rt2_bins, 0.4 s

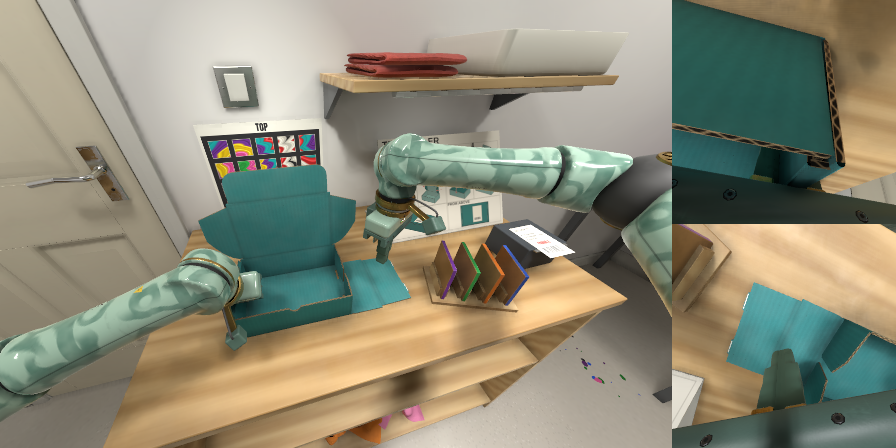R 528 -209 104, 0 4 -100, -58 81 3, 0. L 570 98 21, 53 -2 -85, 2 100 -1, 9. Base. Head -15 36. Camera 216 -23 445, 78 -21 -59, -26 -97 0

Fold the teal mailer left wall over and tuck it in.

0 131 108 119 122 129 68 255 128 134 128 128 128 128 237 128 128 128 128 128
